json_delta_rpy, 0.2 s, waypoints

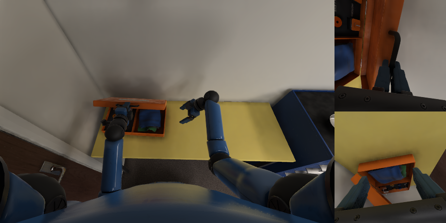R 546 -95 150, 4 58 -81, -100 7 0, 91. L 545 221 255, 92 -1 -38, 38 0 92, 11. Base. Head 0 57. Camera 100 0 887, 54 0 -84, 0 -100 0

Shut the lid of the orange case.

{"right": {"position": {"x": -0.3, "y": 0.0, "z": 0.3}}, "left": {"position": {"x": -13.2, "y": 1.0, "z": -13.6}, "rotation": {"roll": -0.2, "pitch": 1.6, "yaw": 0.0}, "grip": 0.10}, "base": {"forward": 0.1, "left": -0.1, "turn_left": 0.0}}
